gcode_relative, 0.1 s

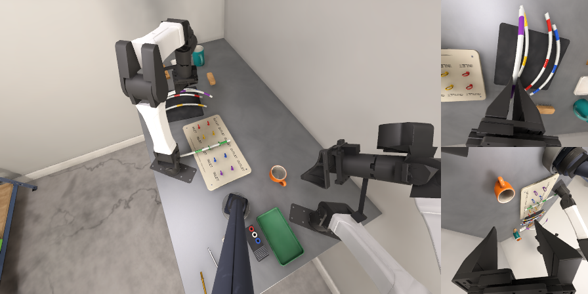R 149 -184 178, 24 67 -71, -73 60 32, 75. L 364 406 143, 0 13 -99, 82 57 7, 8. Camera -98 23 628, 46 17 -87, 35 -94 0

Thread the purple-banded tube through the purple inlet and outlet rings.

T2 G91 G1 X-10.5 Y-15.1 Z8.1 A0.2 B-1.0 C-4.5 S0.0
